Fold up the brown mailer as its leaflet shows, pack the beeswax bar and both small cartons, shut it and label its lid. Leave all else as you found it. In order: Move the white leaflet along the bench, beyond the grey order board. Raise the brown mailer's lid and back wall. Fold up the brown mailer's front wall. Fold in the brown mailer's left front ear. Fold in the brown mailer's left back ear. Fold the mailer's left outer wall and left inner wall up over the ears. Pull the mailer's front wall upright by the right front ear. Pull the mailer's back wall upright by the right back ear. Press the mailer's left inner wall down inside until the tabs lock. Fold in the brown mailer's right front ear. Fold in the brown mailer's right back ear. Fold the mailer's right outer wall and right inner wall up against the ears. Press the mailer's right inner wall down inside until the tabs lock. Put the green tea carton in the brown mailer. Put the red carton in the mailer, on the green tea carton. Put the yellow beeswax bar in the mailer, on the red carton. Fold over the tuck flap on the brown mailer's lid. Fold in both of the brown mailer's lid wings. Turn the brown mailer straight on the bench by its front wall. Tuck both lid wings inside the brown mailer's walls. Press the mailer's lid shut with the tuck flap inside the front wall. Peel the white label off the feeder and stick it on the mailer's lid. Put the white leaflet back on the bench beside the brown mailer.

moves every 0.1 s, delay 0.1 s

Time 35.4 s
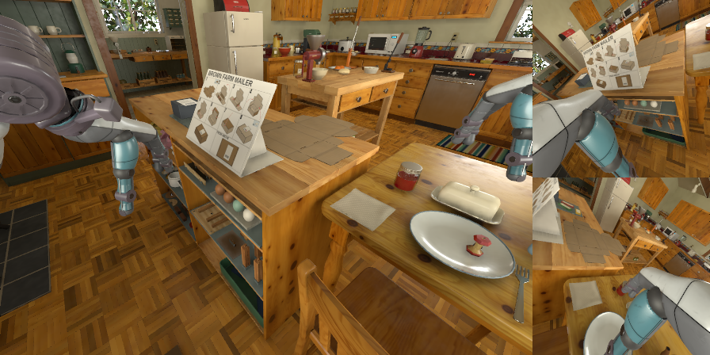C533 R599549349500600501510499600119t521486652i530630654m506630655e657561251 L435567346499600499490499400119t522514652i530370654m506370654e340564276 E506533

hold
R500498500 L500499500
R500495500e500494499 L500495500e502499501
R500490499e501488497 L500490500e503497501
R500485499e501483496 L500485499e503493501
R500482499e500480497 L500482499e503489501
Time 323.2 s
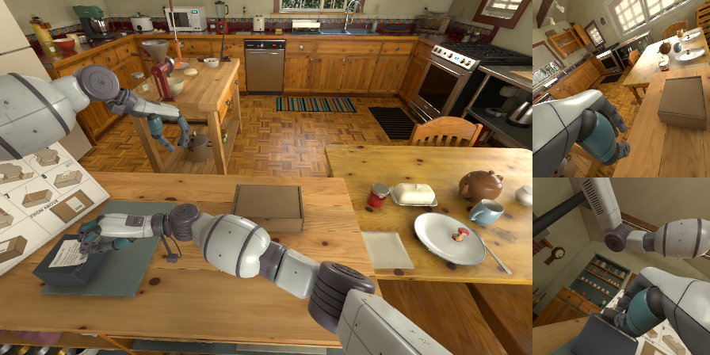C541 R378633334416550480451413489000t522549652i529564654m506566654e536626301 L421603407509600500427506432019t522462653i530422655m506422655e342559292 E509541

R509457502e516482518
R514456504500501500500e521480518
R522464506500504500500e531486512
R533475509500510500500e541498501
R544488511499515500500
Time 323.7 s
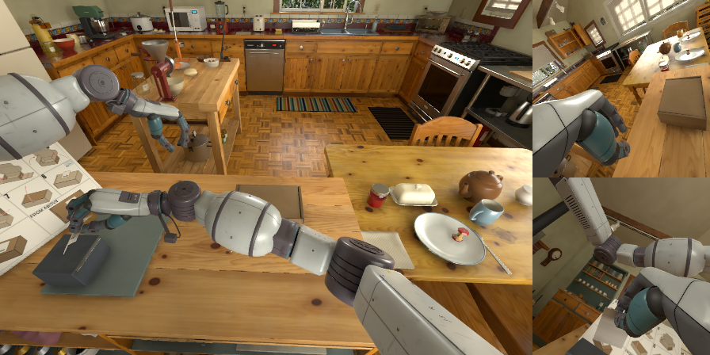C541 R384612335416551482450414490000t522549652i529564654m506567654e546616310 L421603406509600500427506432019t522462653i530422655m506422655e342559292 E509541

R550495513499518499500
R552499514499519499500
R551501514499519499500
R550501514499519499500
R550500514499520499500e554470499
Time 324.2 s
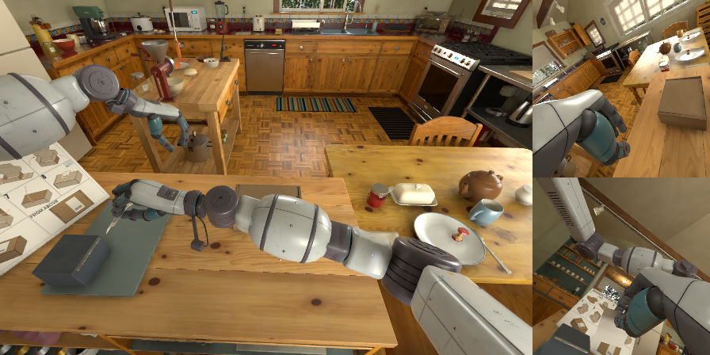C541 R409609343415553509448415508000t522549652i529564654m506567654e576613308 L421603406509600500427506432019t522462653i530422655m506422655e341559292 E509541

R551500514499520498500e550469498
R551501514499520498500e544471495
R550501515499519498500e539474493 L503502499500501500500
R549500515499519498500e535479491 L507505498500502500500
R549502514499520497500t500507498i500494498e531484489 L514512495500503500500
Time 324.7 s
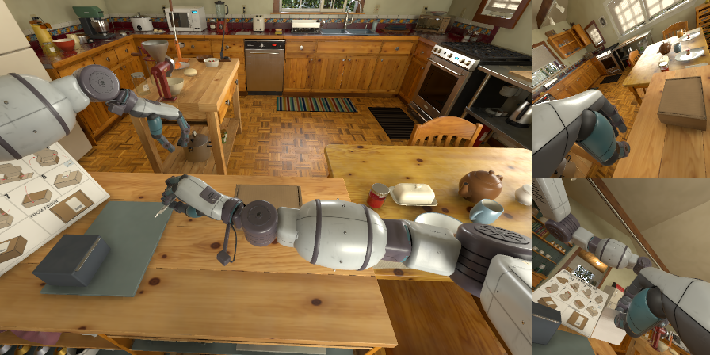C541 R433609351423555534452416526000t522549652i529564654m506567654e602598306 L421603406509600500427506432019t522462653i530422655m506422655e342559293 E509541

R549501515499520497500 L522516493501505500500
R549500515499520497500 L527517491501506500500
R549502515499520498500 L528520490500507500500
R548501516499520498500 L527520490500507500500
R548501516499520497500 L527520490501507500500
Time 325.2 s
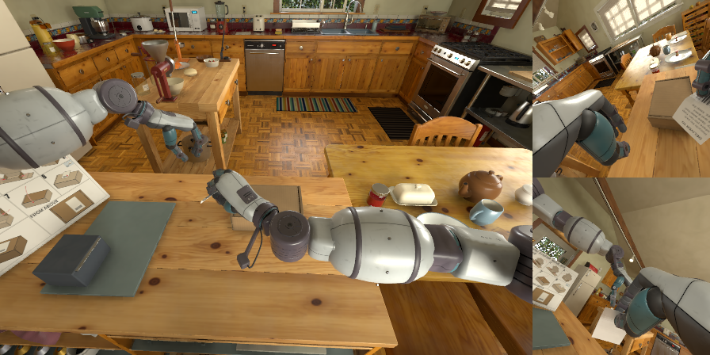C541 R463609361444558559463419545000t522548652i529564654m506567654e617592298 L433611403508600500421507439019t522462653i530422655m506422655e344563295 E509541

R548501517499521497500 L528520490501506500500
R547501516499521497500 L528520490500506500500
R547501516499520498500t500508497m500497498e508511485 L528520490500507500500e509508509
R548501517499520498500 L527520490501507500500
R538502514500516498500 L522515493501505500500
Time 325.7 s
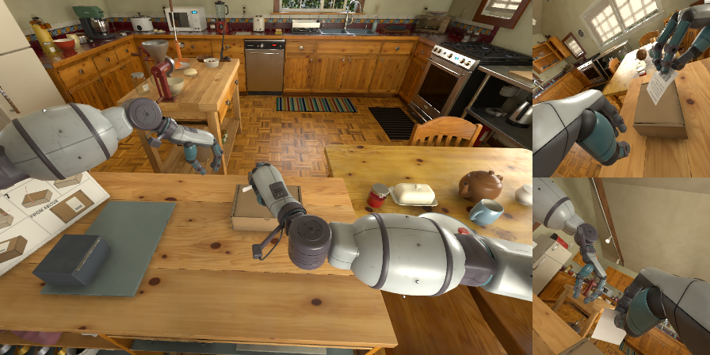C541 R487609370468561572477421557000t522548652i529564654m506567654e625593291 L446621398508600500415507448019t522462653i530422655m506422655e348568300 E509541

R518500508500509498500 L511508496
hold
hold
hold
R500500500
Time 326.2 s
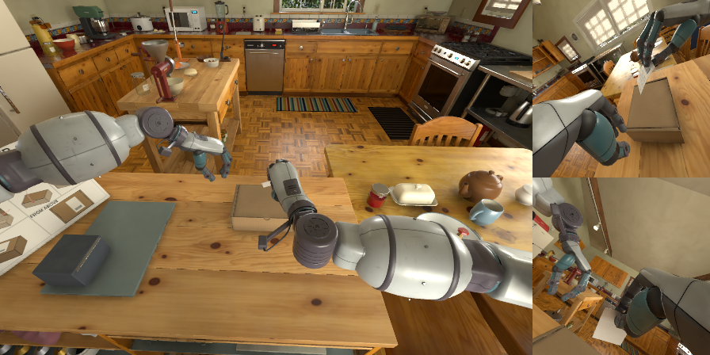C541 R500609374482562576487422561000t522548652i529564654m505566653e626594289 L453626395508600500412507453019t522462653i530422655m506422655e350570301 E509541

R501500500
R501500500 L502499500
L502498500
R500500501
hold
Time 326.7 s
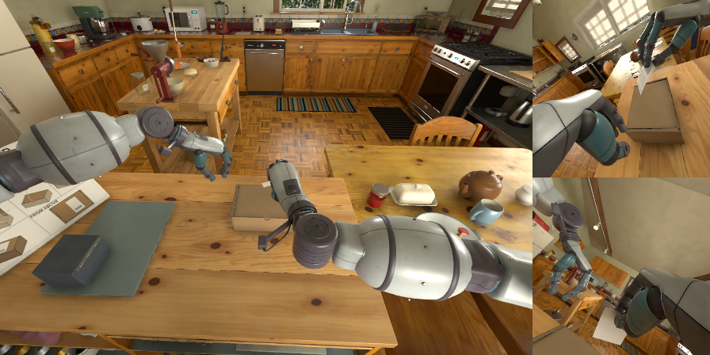C541 R500609374483562576487422561000t522548652i529564654m505566653e626594289 L454625395508600500412507453019t522462653i530422655m506422655e350570301 E509541

hold
R499509511500506504500
R498518521499512509500
R496523522498512509500
R497521518499509507500 L500501501
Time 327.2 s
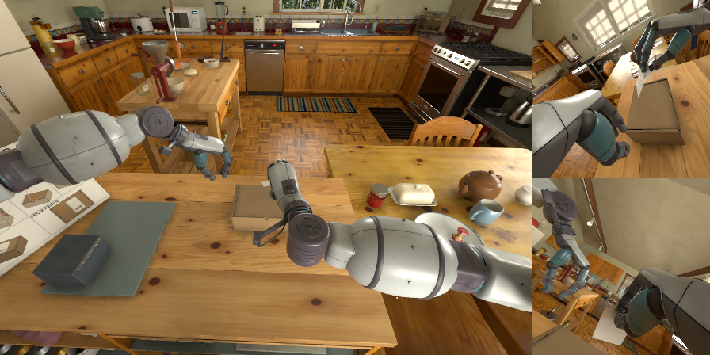C541 R500613379485562577496422562000t522548652i529564654m505566653e621599290 L454625395508600500412507453019t522462653i530422655m506422655e350570302 E509541

R498521509500506503500 L502501500
R500522499501503500500 L508502498500500502500
R501519491503501498500e498509494 L522506496500500505500
R500518487505500497500e500508493 L536510495500499508500
R500514489505500496500 L544510495500499509500
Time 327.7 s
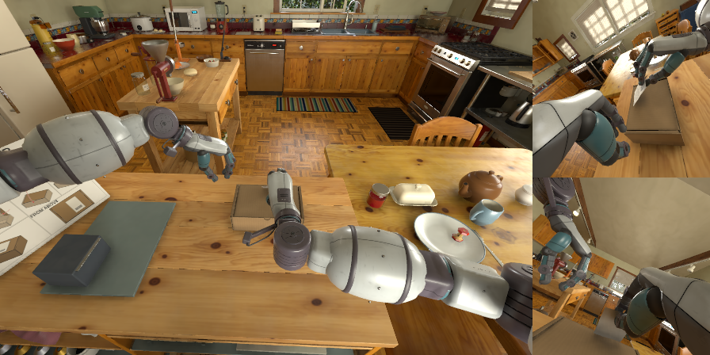C541 R500624382489561579506421562000t522548652i529564654m505566653e616608289 L458627395505600500412505453019t522462653i530422655m506422655e353570304 E509541

R501511492503500497500 L546506496500500508500
R501508494503500498500t499508498 L545503496501500507500e530501528
R500508494502500498500 L544504496501500507500e532500527
R500509494502500498500 L543505496501500506500e533502526
R500510494503500498500 L541507496500500505500
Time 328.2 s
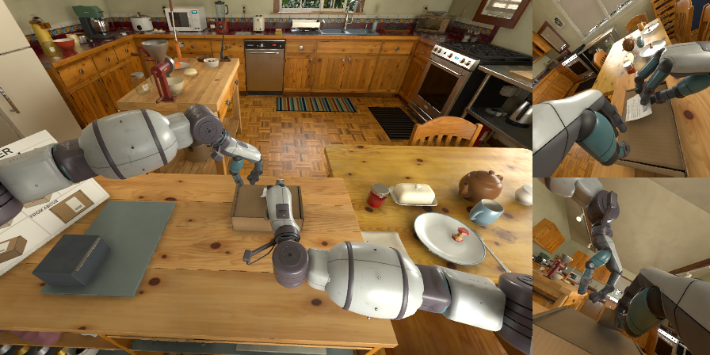C541 R500630378492556582502417556000t521548652i529564654m505566653e615611287 L480630393491600500412492452019t522462653i530422655m506422655e368572319 E509541

R500517492504500497500 L536513496
R500516492505500496500 L530514497
R500512494504500497500 L517511497
hold
R499500499 L500499500
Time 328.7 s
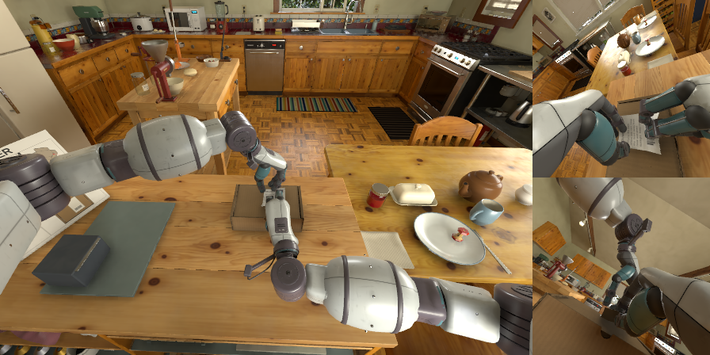C541 R500636374495551586498414551000t521549652i529564654m505566653e614615284 L496636391486599500413488452019t522462653i530422655m506422655e380576327 E509541

hold
hold
hold
L500504499
L499510498
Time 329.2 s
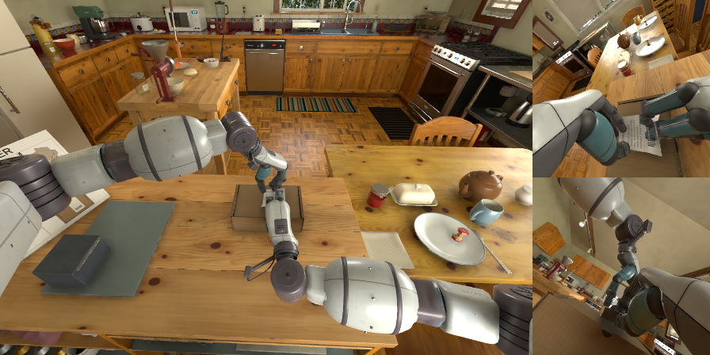C541 R500636374495550586498413550000t521549652i529564654m505566653e614615284 L497636391486599500413488452019t522462653i530422655m506422655e380576327 E509541

L499515496
L500517496
L500517496
Ri500493497m500499500 L500517496
L498518495i500497501
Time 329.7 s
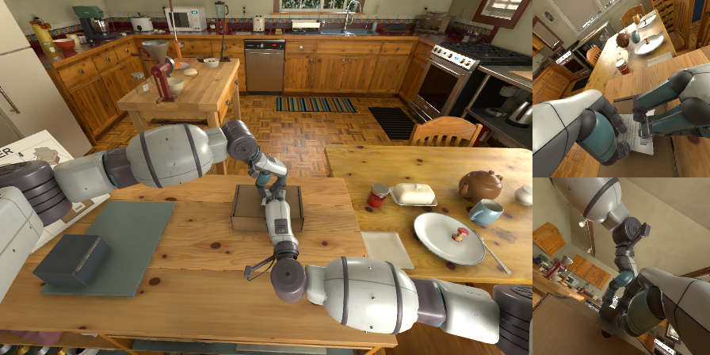C541 R500636374495550586498413550000t521548653i529565654m506565652e614615284 L497641390487599501413489452019t522462653i530424654m506422655e380579326 E509541

Li501495502
L497515497i501494502
Li501493503
Li501492503m499498500
Li501491504m499498501
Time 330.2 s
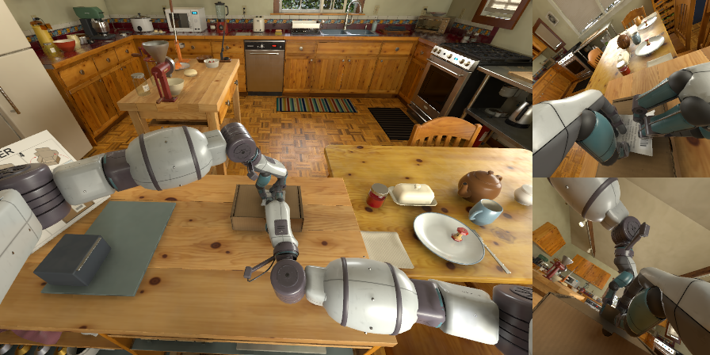C541 R500636374495550586498414550000t521548653i530565654m506565653e614615284 L497642390489599502413491452017t522462653i529426653m506423654e380580326 E509541

Li501490504
Li502489504
L498515498i502488503m500499500
Li502487503
Li502487503
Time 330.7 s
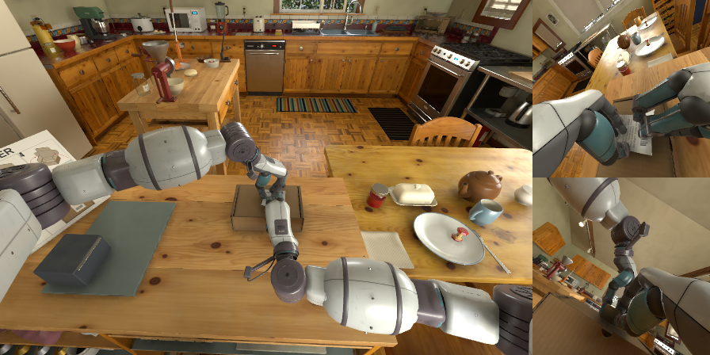C541 R500636374495550586498413550000t521548653i530565654m506565653e614615284 L497641390489599502413491452018t522462653i530426654m505421655e380580326 E509541

R500499503t500504499i500496499 L499515498499501503500i502486503m500501500
R500497503t500501500i500499500 Li501485503
R500496503t500499500i500501500m500501500
R500496503 Li501484504
R500497500t500499500i500501500m500502500 L499515498m501500500
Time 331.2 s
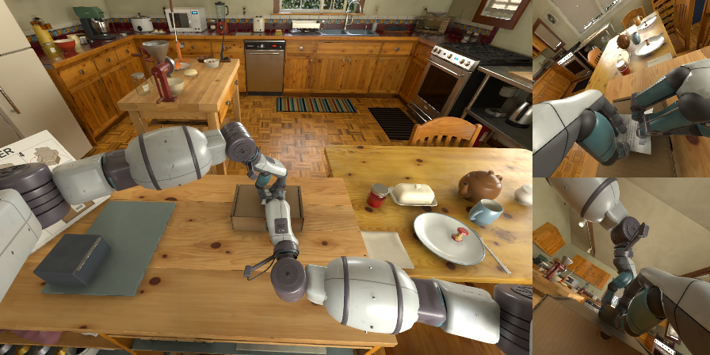C541 R500635374495550586498413550000t521547653i530566655m506565653e615615284 L497642390488599502413490452018t522462653i530425653m505422654e380580326 E509541

R500499495t500499500i500502500m500502500 Li501483504
R501500489t500496499i500506500m500506500e503499497 Lt500501501i501482504
R501499481t500492499i500511500m500510501e505500495
R504496474t500492498i500510500m500511501 L498514499i501481504
R507495468t500495498i500507500m500508501 Li500479504m499499500
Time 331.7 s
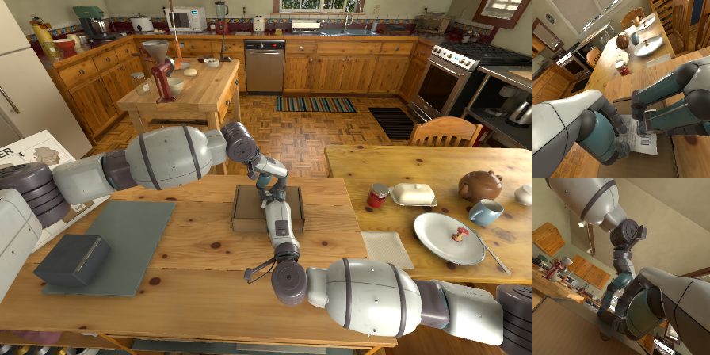C541 R501635371495550587498413550014t522537654i530572654m506571653e616615283 L498642389488599501412490453018t521463654i531426653m506422654e380580325 E509541

R513492465m500504501 Li500479504
R519489461e525493479 Li499479504
R526487460t499502499 L497515501i499482503
R531487469t499502500 L497515501
R536485483 L498515502
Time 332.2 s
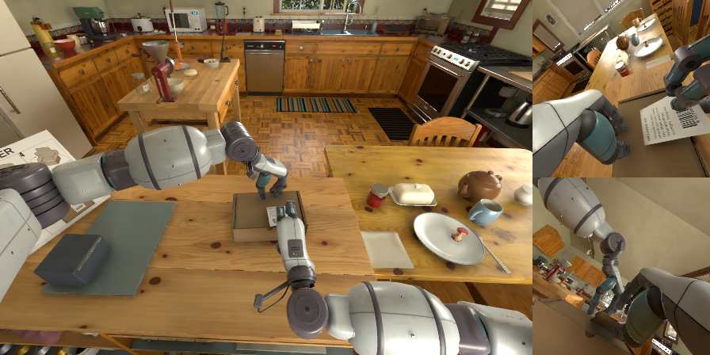C541 R507631355495550587498413550026t522532652i530579654m506579654e626613274 L497641389489599501412491453021t521463654i530420655m505422654e380580326 E509541

R543480498t500502500e537468477
R548476508t500502500e539459477 Li500485502
R550475511t500502501e538457473 Li499486502
R540480510 Li499486503
R520490506 Li499486503
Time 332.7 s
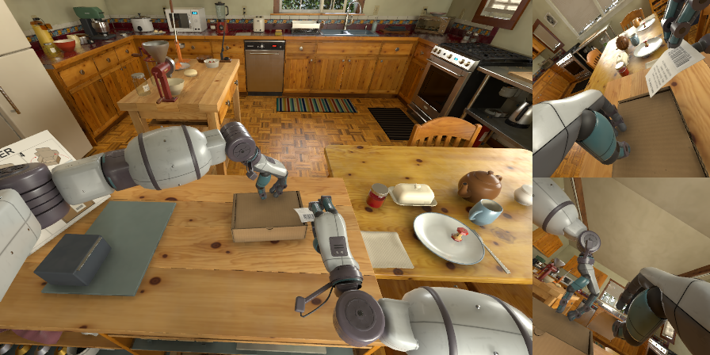C541 R531619351495550586497413550023t521535652i530579654m506579654e645597261 L497641389489599501412491453022t521463654i530420655m505422654e380580326 E509541

Li500486503
hold
Li500487502
hold
hold
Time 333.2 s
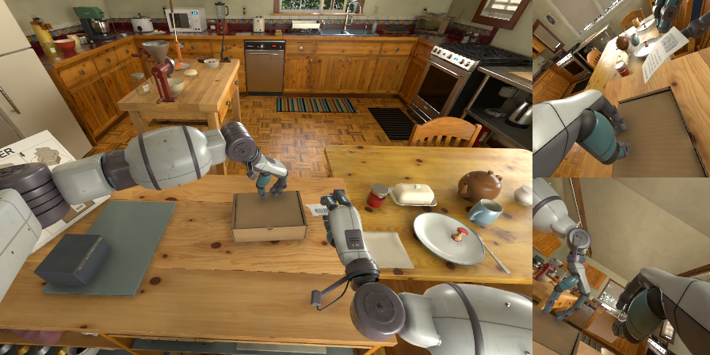C541 R536616352495550586498413550022t521536653i530579654m506579654e649592258 L497641389489599501412491453021t521463654i530420655m505422654e380580326 E509541

R500503504 Li500488503
R500504505t500499500
hold
L497516502
Li499488502
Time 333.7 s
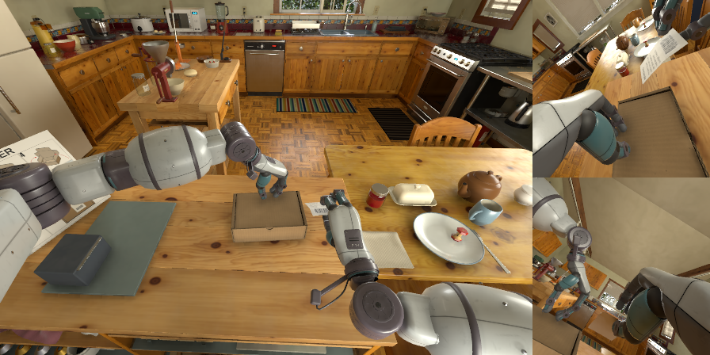C541 R536616352495550587498413550023t521536653i530579654m506579654e648593258 L497641390489599501412491453021t521463654i530421655m505422654e380580326 E509541

Rt501500500 Li499488502
Ri500498500m500497500 L497513502
R500501503i500496500m500495500 L497506502i500489502
Rt499500500 L498499502
R500500502t499500500i500496500m500495500 L499492502
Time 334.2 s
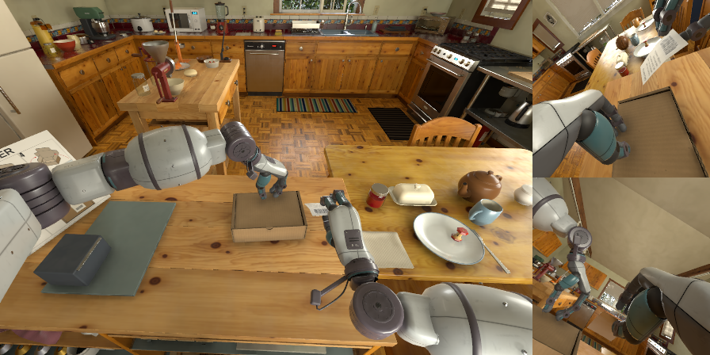C541 R536616352495550586498413550021t522535653i530577654m506577654e648593258 L497641389488599501412490453022t521463654i530419655m505422654e379579326 E509541

R499500501i500496500m500495500 L499486501i500495500
R498499500499499500500i500496500m500495500 L498483500i500506498
R493499502499498500500i500496500m500495500 L491484498500499500500i500510498
R484497507498496500500i500496500m500495500 L479488496500498498500i500509498
R474496513497494499500i500496500m500495500 L464492495500498495500i500505499
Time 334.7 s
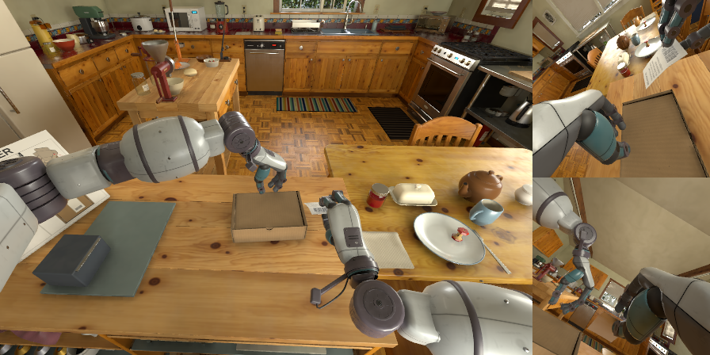C541 R535615352494551586497414550014t521535653i530571654m506569654e648592258 L495634389487599501413489452023t521463654i530417655m505421654e378576325 E509541

R464494517495492499500i500496500 L450496494499497493500e455492468
R458492519495491499500t500502500m501500500e483497535 L442496493499496493500
R456491519495490499500t501505499i500499499m500500499e482494537 L440496492499496493500
R457491519495490499500t501509498i500498498m500499499 L441495492499496492500
R458492519494490500500t501512497i500496497m500497498 L441497491499496492500
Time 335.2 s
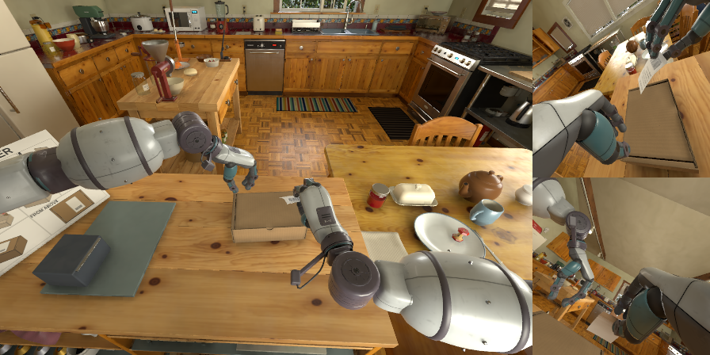C541 R518612359485556581489417555009t521536653i530566654m506565654e640591273 L474630385496600501415497448021t521463654i530421654m505421654e356571308 E509541

R466492516495491500500i500496499 L452497494500497494500
R482497508m500497500 L475499497
R496501502i500497500m500498500 L494502499
Rt500505499i499496499m500497500
Rt500502500i500498500m500498500
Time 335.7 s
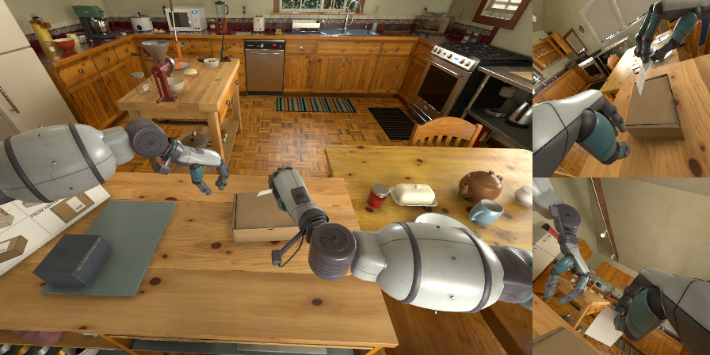C541 R502609366475562574480421559000t522545651i530563653m506562653e634589284 L453628382506600501417505444021t521463654i530422654m505421654e344568293 E509541

hold
Rt500503499i500497499m500498499
R498501498t500504499m500498499 L498502499
R499501497
L500502500
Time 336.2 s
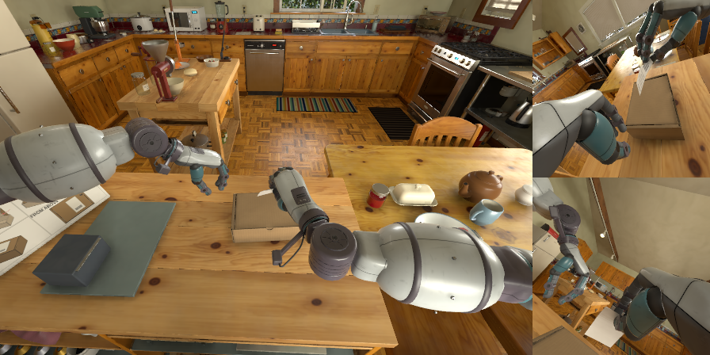C541 R502609366475562574481421559000t522545652i530562653m506562654e634589284 L452628382506600501417505444021t521463654i530422654m505421654e344568293 E509541

L500501500
hold
hold
R498507508500508500500
R498514516500515501500
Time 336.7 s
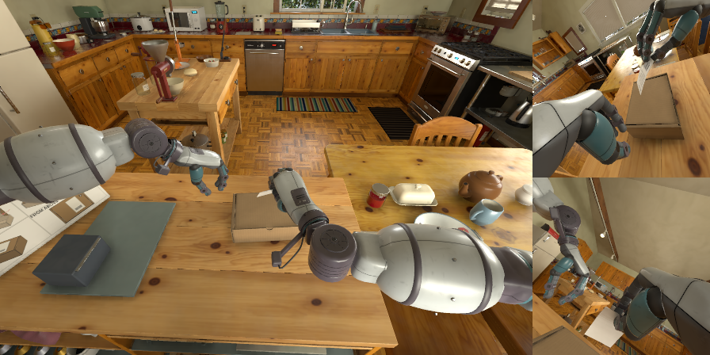C541 R502609366476562575481421559000t522545652i530562653m505562654e634590284 L452628382505600500417505444021t521463654i530422654m505421654e343568293 E509541

R496519520499518501500t500505499i500497499e466525521
R497518518500516500500t500506499i500496499m501497499
R498519510500511500500t500507498i500495498 L501500500
R500521502t500507498 L506501499
R501520493503502500500 L522501497500500503500
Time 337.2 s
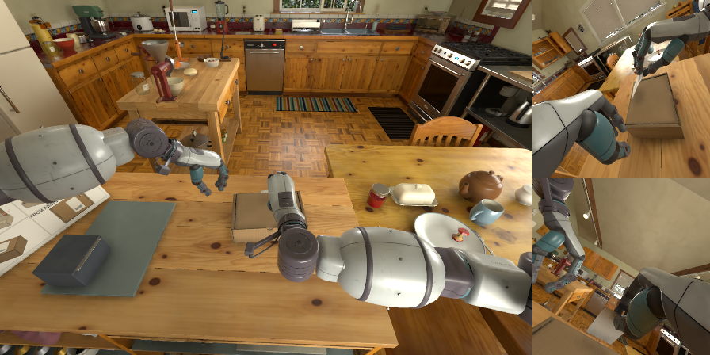C541 R501618373493562578497422562000t522545652i530562654m506562654e620600291 L452629382505600500417505444021t521463654i530422654m505421654e344568292 E509541

R501519487505501499500t500505499i499496499 L537502496499500506500
R501517487504500499500 L546504498499501507500e528508534
R501512492504500500500 L548503501500501507500e532507536
R501510494503500500500 L547503501500500507500e535507536
R500510493502500500500 L546504500500500507500e537508535
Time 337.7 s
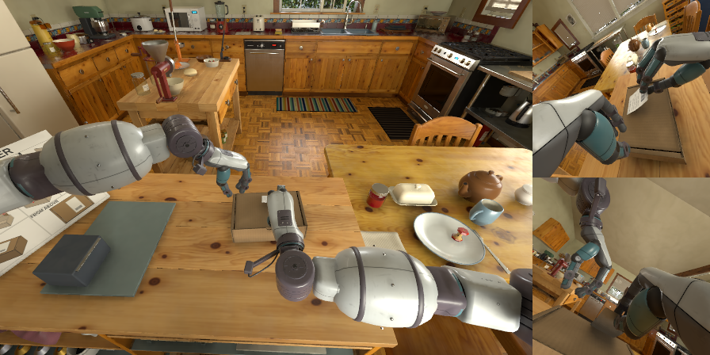C541 R501627369494557582497418557000t522545652i529562654m506561654e619607287 L472630382495600499417496445021t521463654i530422654m505421654e354571306 E509541

R500509493502500500500 L545504500500500506500
R500512492503500500500 L543507500500500505500
R501516491504500500500e499507494 L538512500500500503500
R501518491505500500500 L530515499
R500512494 L517511499
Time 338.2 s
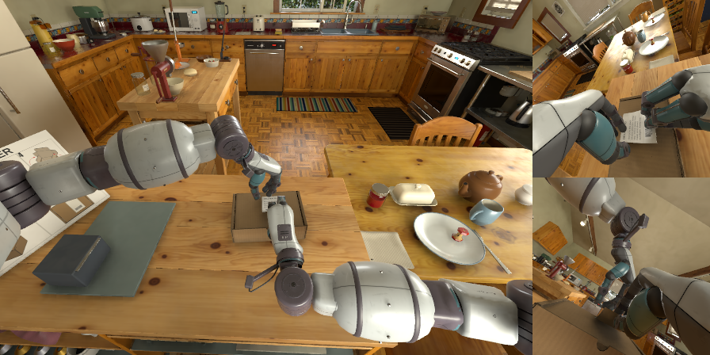C541 R502633365495552585497415552000t522545652i529562654m506561654e618611284 L493634382486599498418488444021t521463654i530422654m505421654e373576322 E509541

hold
hold
hold
R500501500
L501501500
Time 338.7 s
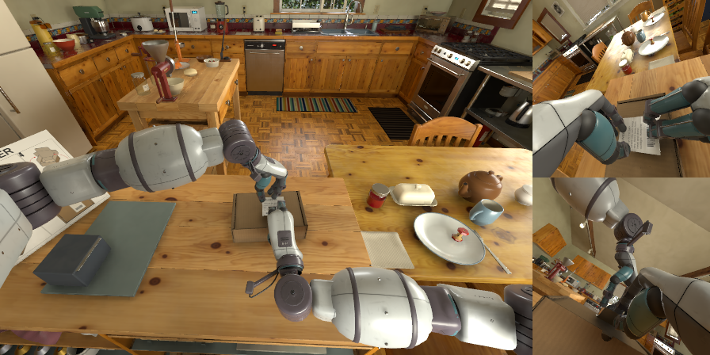C541 R502635364495550586497414550000t522545652i529562654m506561654e618613283 L496636382487599499418488444021t521463654i530422654m505421654e377578324 E509541

R501500501 L502500500
R502500501 L502500500
hold
hold
hold
